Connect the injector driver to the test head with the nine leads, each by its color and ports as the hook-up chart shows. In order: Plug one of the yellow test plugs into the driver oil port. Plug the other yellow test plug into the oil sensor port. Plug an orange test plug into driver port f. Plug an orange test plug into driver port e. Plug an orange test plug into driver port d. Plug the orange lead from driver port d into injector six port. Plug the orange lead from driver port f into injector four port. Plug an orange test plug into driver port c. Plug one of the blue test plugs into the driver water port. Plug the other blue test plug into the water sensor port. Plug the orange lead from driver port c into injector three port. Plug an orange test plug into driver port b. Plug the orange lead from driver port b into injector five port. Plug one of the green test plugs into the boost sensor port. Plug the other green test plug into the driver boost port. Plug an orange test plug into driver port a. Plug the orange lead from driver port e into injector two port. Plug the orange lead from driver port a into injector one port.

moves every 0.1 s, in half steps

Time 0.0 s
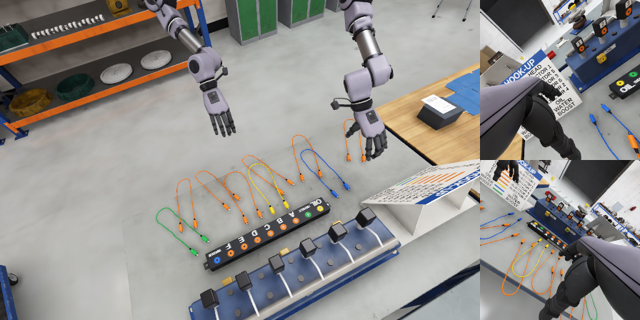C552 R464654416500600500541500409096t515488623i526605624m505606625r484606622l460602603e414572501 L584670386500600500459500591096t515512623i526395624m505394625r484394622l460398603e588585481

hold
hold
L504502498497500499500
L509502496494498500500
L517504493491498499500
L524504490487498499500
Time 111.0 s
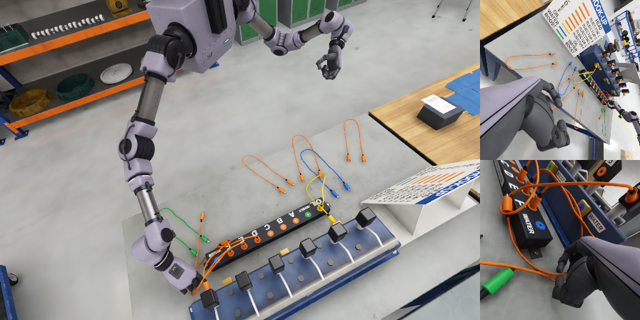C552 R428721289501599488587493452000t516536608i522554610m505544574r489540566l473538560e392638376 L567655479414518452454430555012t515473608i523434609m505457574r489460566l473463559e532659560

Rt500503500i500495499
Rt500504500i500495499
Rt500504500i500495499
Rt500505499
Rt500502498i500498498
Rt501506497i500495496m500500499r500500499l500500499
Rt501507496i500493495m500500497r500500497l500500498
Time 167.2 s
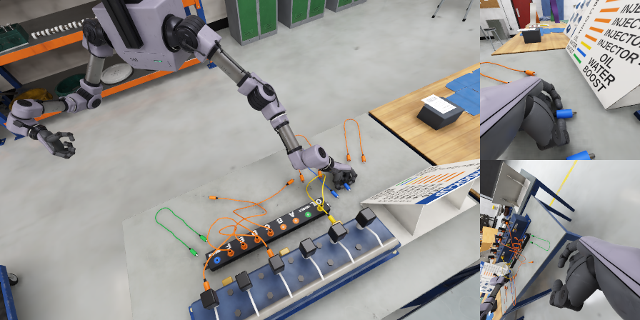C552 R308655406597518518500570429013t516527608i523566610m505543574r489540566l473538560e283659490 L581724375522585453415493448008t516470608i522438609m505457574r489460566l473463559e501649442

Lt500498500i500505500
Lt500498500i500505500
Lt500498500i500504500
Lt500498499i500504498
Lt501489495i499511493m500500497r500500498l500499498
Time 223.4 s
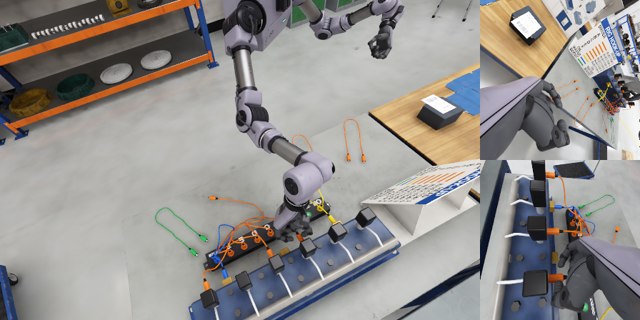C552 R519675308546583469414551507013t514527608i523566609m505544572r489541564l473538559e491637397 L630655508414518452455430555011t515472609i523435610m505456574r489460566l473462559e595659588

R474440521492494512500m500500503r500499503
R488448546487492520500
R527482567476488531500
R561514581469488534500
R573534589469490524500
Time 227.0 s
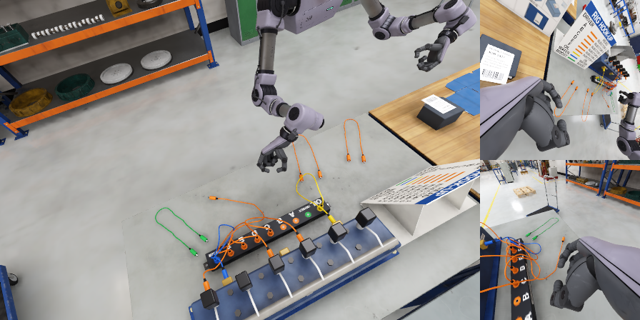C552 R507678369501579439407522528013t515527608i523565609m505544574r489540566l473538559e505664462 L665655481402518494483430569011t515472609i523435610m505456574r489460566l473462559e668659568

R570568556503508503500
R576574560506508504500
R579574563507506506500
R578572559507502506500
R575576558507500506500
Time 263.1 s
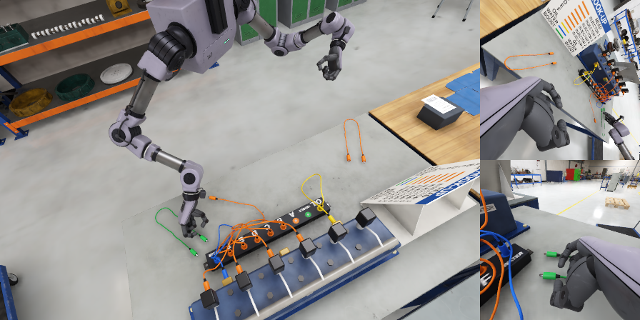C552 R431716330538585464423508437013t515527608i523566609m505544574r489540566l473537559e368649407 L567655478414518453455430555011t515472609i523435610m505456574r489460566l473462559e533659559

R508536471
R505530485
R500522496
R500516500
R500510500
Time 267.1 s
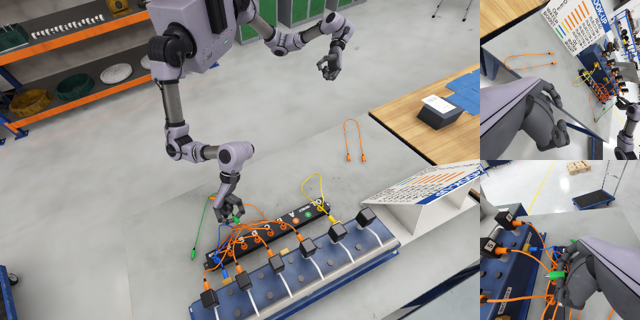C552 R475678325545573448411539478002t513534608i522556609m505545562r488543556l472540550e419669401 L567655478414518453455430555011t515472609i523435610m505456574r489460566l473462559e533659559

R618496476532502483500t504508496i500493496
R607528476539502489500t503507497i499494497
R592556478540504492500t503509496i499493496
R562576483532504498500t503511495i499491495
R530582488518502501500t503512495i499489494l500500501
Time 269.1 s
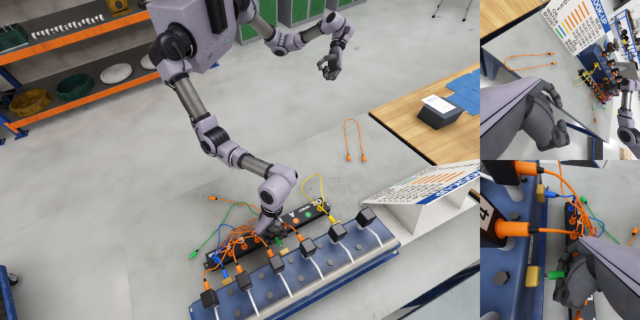C552 R505699313550581470415552500003t514533609i522556610m505545562r488543556l472540550e454657393 L567655478414518453455430555011t515472609i523435610m505456574r489460566l473462559e533659559

R505498485500504500500t503508497l500500501
R506500487503508501500t503511495i499490494m500500501
R507496486505512502500t503512495
R507496486505512502500t504513494i499489493
R508494482505514502500t505515493i499487492
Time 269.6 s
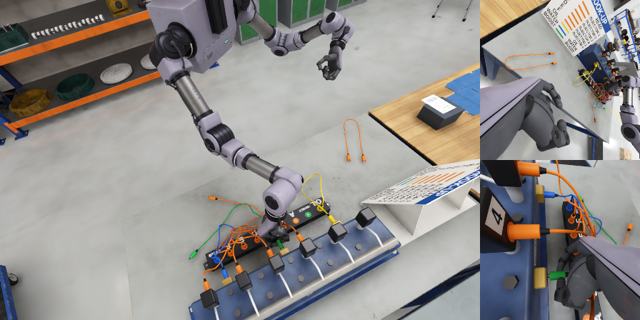C552 R506699311546583469414551509001t512534608i522556609m505545563r488543556l472540551e460652391 L567655479414518453455430555011t515472609i523435610m505456574r489460566l473462559e533659559

R511494480506514504500t506516492i499485491m500500499
R513492478506516504500t507518491i499484490
R511490478504510500500t508519490i499482488
R509490479502504499500t508520489i498480486
R508492484
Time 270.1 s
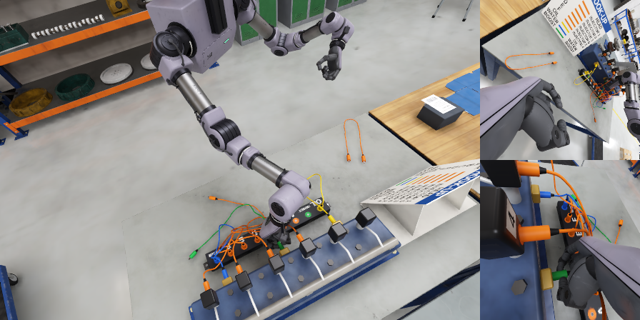C552 R507699309541586469415548520000t509537607i522556609m505545562r488543556l472540551e466643387 L567656479414518453455430555011t515472609i523435610m505456574r489460566l473462559e533659559

hold
hold
R502496495490484496500i498480487
R496500502484472493500t508512494i499486491m500500503r500499502l500499502
R493500505489478494500t505500498i500499497m500499506r500499505l500499504
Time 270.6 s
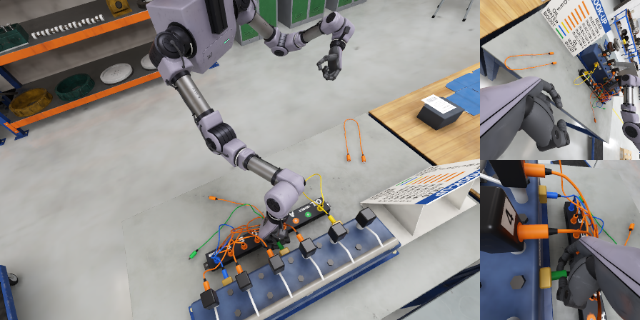C552 R507699309547582468414551506000t510536608i522556610m505545564r488543556l472540552e462650389 L567655478414518453455430555011t515472609i523435610m505456574r489460566l473462559e533659559

R498500505t504492501i501508500m500499510r500497508l501498507
R499500503t504492501i501510500m500499509r500499506l501498506
Rt505492501i501510501r500499507l500499504
Rt502496500i500504500r500499506l500500502
Rt501499500r500499503
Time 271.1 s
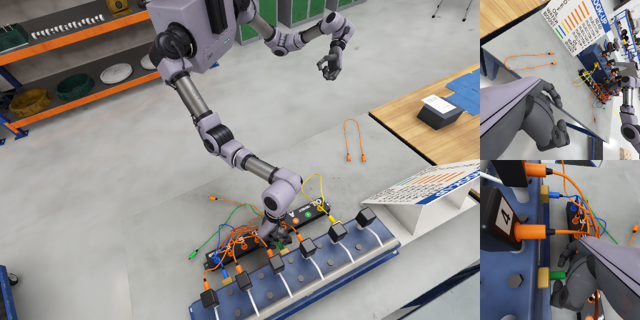C552 R506699309548582469415552504014t516527608i523567609m505543574r489540567l473538559e459652390 L567655478414518453455430555011t515472609i523435610m505456574r489460566l473462559e533659559

R498496501i500499500
R485476500r500500499
R470452501500498500500r500500499
R467426515503482497500
R476414536505464491500
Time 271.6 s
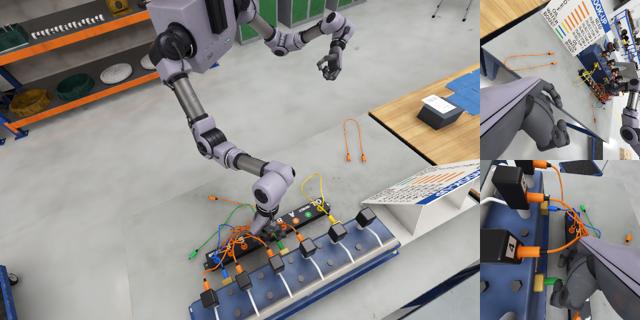C552 R501687312552581474416554498013t516527608i523566609m505543574r489540566l473538559e452654389 L567655478414518453455430555011t515472609i523435610m505456574r489460566l473462559e533659559

R493422552507442486500
R510442563508426484500i500499500
R521456567508420482500
R527462571508418482500
R527466578510420481500
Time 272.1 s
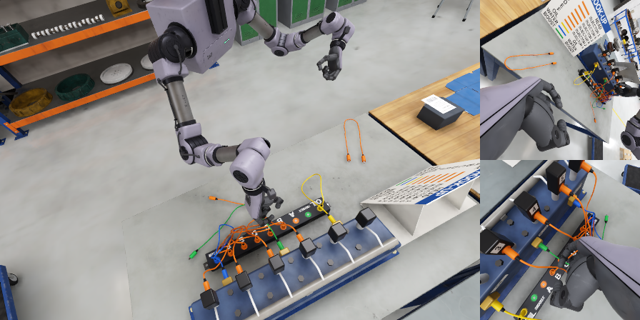C552 R505673331566572520442566452012t516527608i523565609m505543574r489540566l473538559e436657386 L567655478414518453455430555011t515472609i523435610m505456574r489460566l473462559e533659559

R527468582511418480500
R525472587511420480500
R524474592514420477500
R525476598517422472500
R523474599518424469500
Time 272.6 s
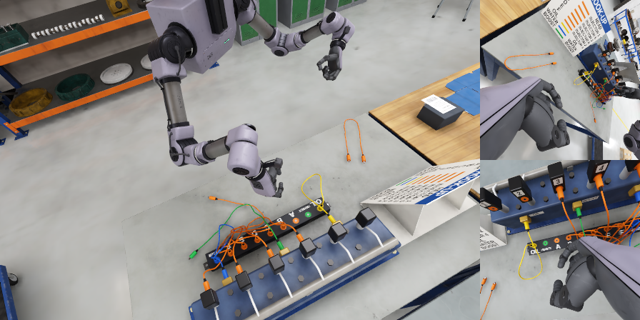C552 R511665358547555569500578438012t516527608i523565609m505543574r489540566l473538559e427656383 L567655478414518453455430555011t515472609i523435610m505456574r489460566l473462559e533659559

R522474601518428465500
R521474604521430461500
R520474608525434455500
R518474607528438452500
R515476591528452456500
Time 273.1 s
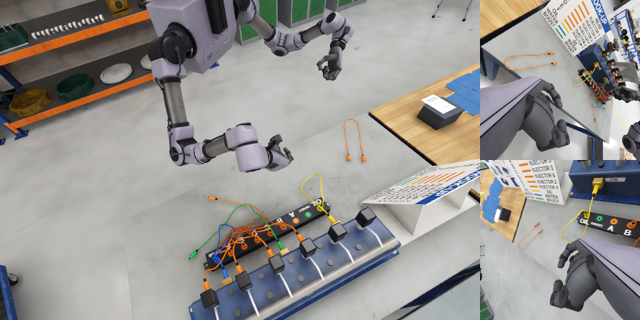C552 R514657386511527595558576471012t516527608i523565609m505543574r489540566l473538559e427657385 L567655478414518453455430555011t515472609i523435610m505456574r489460566l473462559e533659559

R511480569524466464500
R506488536516482481500
R503496512
hold
hold
hold
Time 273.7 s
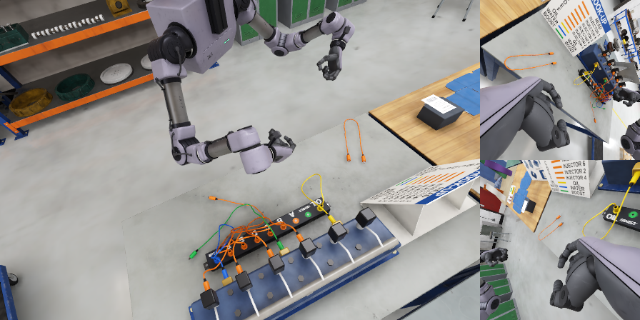C552 R515655393503518598569570485012t516527608i523565609m505543574r489540566l473538559e428659387 L567655478414518453455430555011t515472609i523435610m505456574r489460566l473462559e533659559

B500499496
B499497489
B498495481
B497493474
B496491466
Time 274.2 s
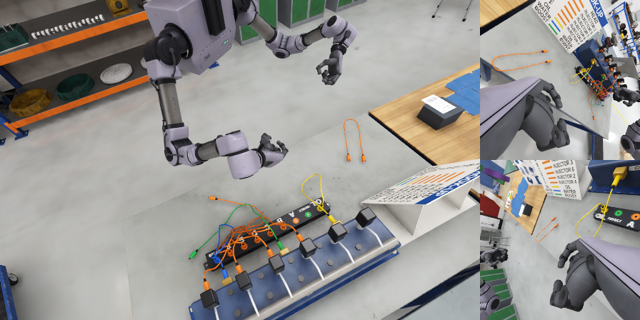C552 R506655387509517598568571481012t516527608i523565609m505543574r489540566l473538559e421659387 L564655469411518458459430558011t515472609i523435610m505456574r489460566l473462559e534659553

B495489458
B494487452
B493486446
B492484439
B492483434
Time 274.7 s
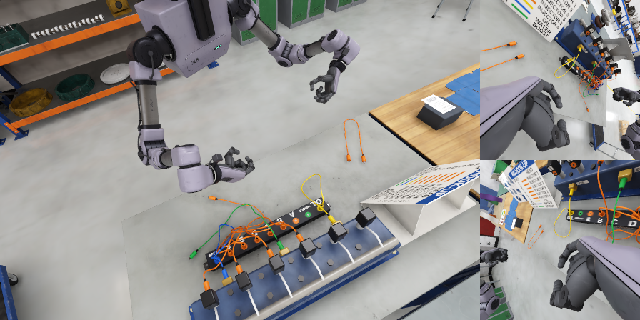C552 R476655373529518594563570468012t516527608i523565609m505543574r489540566l473538559e394659389 L549655442404518477471430565011t515472609i523435610m505456574r489460566l473462559e537659531

B491481430
B491480426
B490479422
B489479418
B489479418
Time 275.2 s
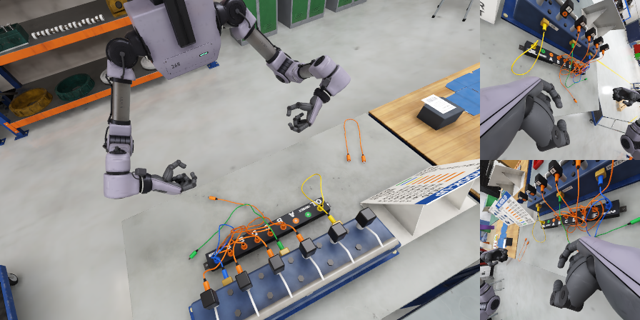C552 R430655363554518582551570451012t516527608i523565609m505543574r489540566l473538559e356659402 L519655408402518505491430571011t515472609i523435610m505456574r489460566l473462559e533659498

R501502502500500500500 B489479417
B489478413
B489478416
B489478416
B490479419
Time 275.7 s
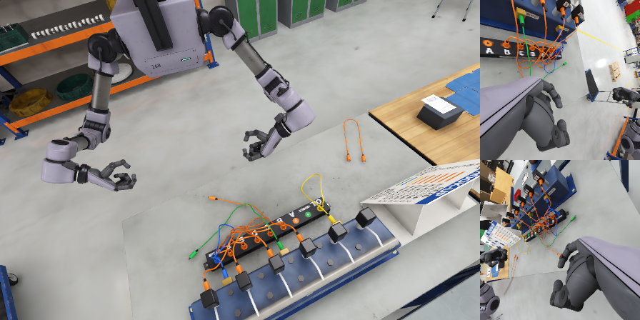C552 R378655368577518561533570437012t516527608i523565609m505543574r489540566l473538559e320659428 L477655383408518535513430570011t515472609i523435610m505456574r489460566l473462559e518659465

B490479421
B491480424
B491481428
B491482431
B492483435
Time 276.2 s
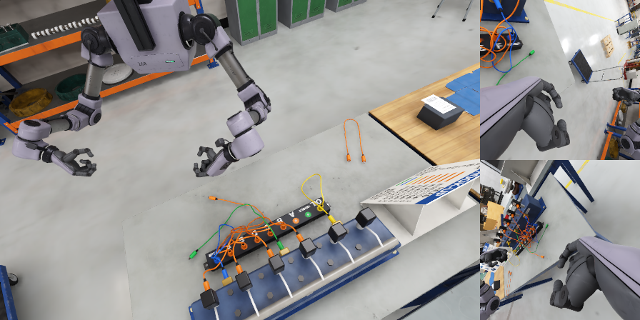C552 R336655385591518538515570431012t516527608i523565609m505543574r489540566l473538559e296659459 L436655373421518559532430564011t515472609i523435610m505456574r489460566l473462559e496659440

B493484441
B494486448
B494488454
B495490461
B496492469
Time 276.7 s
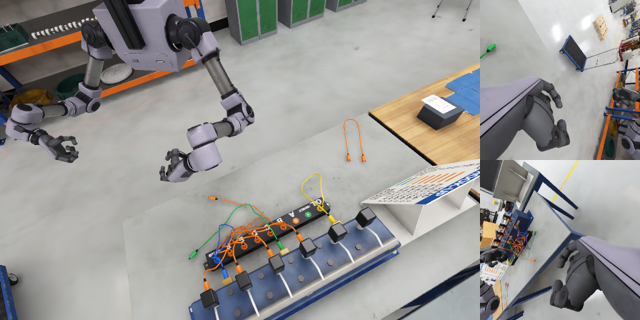C552 R312655402596518522503570429012t516527608i523565609m505543574r489540566l473538559e285659483 L409655373432518571542430557011t515472609i523435610m505456574r489460566l473462559e478659427

B497494477
B499496485
B500498493
hold
hold
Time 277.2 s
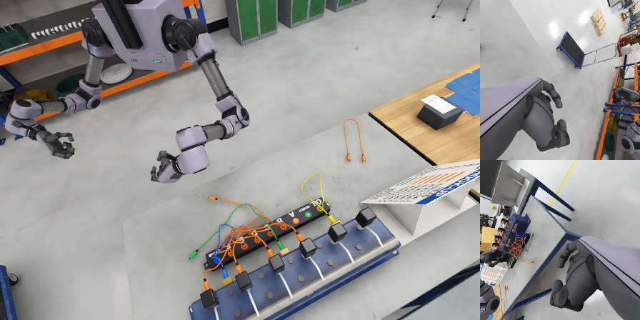C552 R308655405597518518500570429012t516527608i523565609m505543574r489540566l473538559e283659490 L403655373435518574544430556011t515472609i523435610m505456574r489460566l473462559e473659424

hold
hold
L505518481498488490500
L511538459494474481500
L518558439492460471500
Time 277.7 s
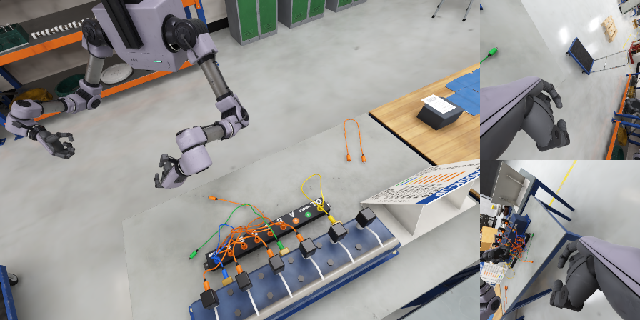C552 R308655405597518518501570429012t516527608i523565609m505543574r489540566l473538559e283659489 L404661367428526565530428562011t515472609i523435610m505456574r489460566l473462559e473660425

L524572426492448464500
L525580419492440464500
L526580420491438467500
L529582422489436468500
L530584421489432468500
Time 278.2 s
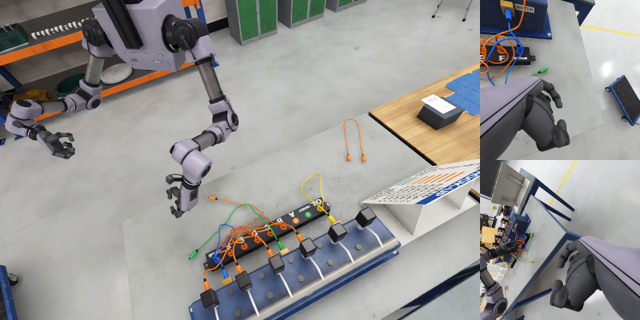C552 R308655406597518518501570429012t516527608i523565609m505543574r489540566l473538559e283659489 L412683344417553518471432567011t515472609i523435610m505456574r489460566l473462559e461667429

L530582425486432467500
L531582427483432464500
L531584432478438457500
L530582436476448451500
L526570446475464450500
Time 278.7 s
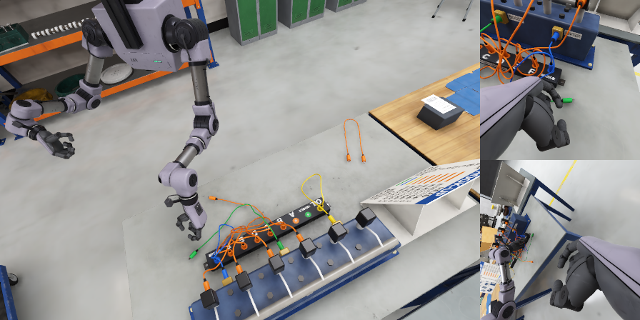C552 R308655406597518518500570429012t516527608i523565609m505543574r489540566l473538559e283659489 L422706324445577469421462548011t515472609i523435610m505456574r489460566l473462559e439671432

L521556457479480453500
L516542470484490461500
L508528482489498472500
L504518490492500481500
L501510493494500490500
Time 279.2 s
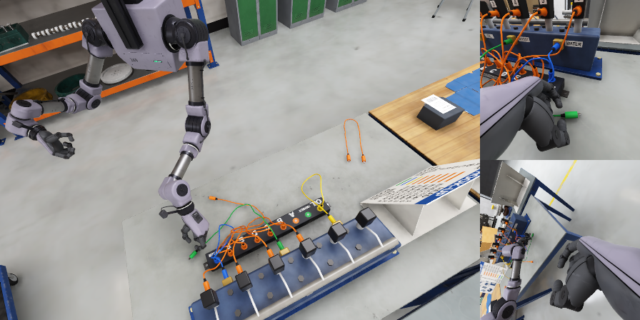C552 R308655406597518518501570429012t516527608i523565609m505543574r489540566l473538559e283659489 L426714318468585458412490546011t515472609i523435610m505456574r489460566l473462559e431669430

hold
hold
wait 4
L503498501
hold
hold
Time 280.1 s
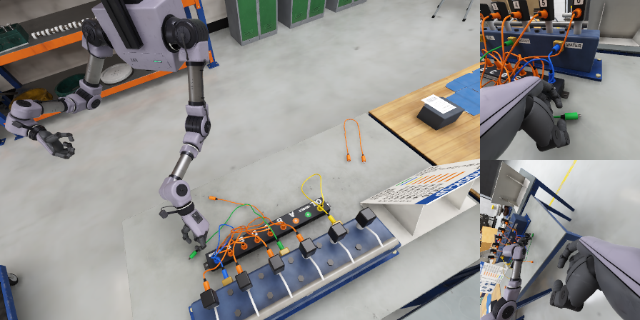C552 R308655406597518518501570429012t516527608i523565609m505543574r489540566l473538559e283659489 L426715317470585457411492546011t515472609i523435610m505456574r489460566l473462559e430669430

hold
L500508489503510497500i500501500
L500518478505520496500
L500522474505526496500
L501522476504524494500
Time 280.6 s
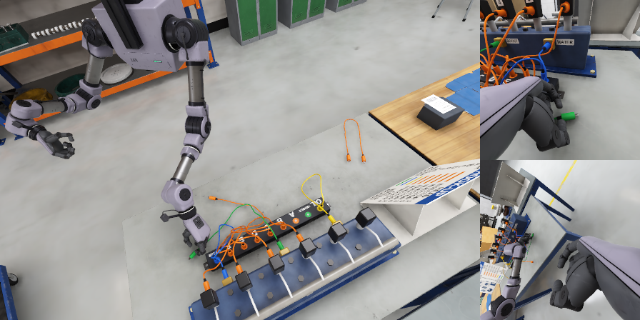C552 R308655405597518518501570429012t516527608i523565609m505543574r489540566l473538559e283659489 L426718314467587463417493556011t515472608i522436610m505456574r489460566l473462559e432667427

L500522485503514497500
L499522492
L499522498
L500518500
L500510500
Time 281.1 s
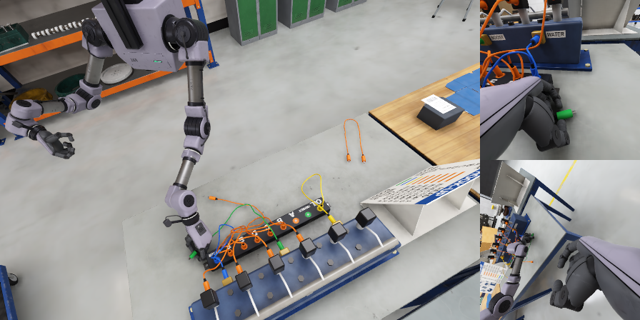C552 R308655406597518518501570429012t516527608i523565609m505543574r489540566l473538559e283659489 L426723312466588466421493561011t515472608i522436610m505456574r489460566l473462559e432665423

L500506500500500500500
Li500499500
hold
Lt500499500i500502500
Lt500495500i500505500
hold
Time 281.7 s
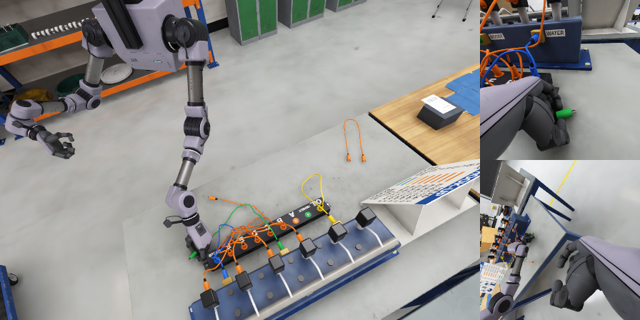C552 R308655405597518518501570429012t516527608i523565609m505543574r489540566l473538559e283659489 L426724312466588466421493561007t516470608i522439610m505456574r489460566l473462559e431665423

Li500505499
Li499505500
Lt499503500i500501499
Lt500495497i499507496m500500499r500500499l500500499
Lt502486493i499513491m500500497r500500497l500500497
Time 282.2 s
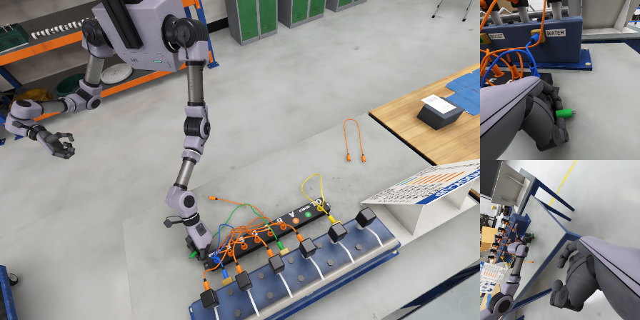C552 R308655405597518518501570429012t516527608i523565609m505543574r489540566l473538559e283659489 L426724312466588466421493561003t516468607i522443608m505456573r489460565l473462559e432665423

Lt503480490i499517488
Lt502484494i499515492m500500497r500500497
Lt502490496i499510495m500500497r500500497l500500498
Lt502492498i499508497m500500497l500500498
Li499509496m500500497r500500497l500500498
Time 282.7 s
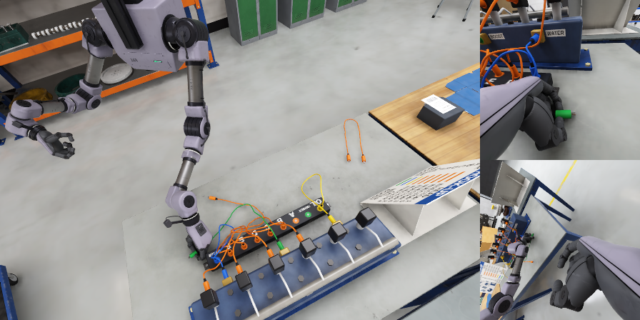C552 R308655405597518518501570429012t516527608i523565609m505543574r489540566l473538559e283659489 L426724312466588466421493561001t514466607i522444609m505456569r489460561l473462555e432665423

Lm500500497r500499497l500499498
Lt503489496i499512494m500500497l500499498
L500492500t503487495i499513492m500500497r500499498l500499498
L502466499t504486494i499514491m500500497r500499498l500499498
L502432506499500498500t503489495i499511493r500499498l500499498
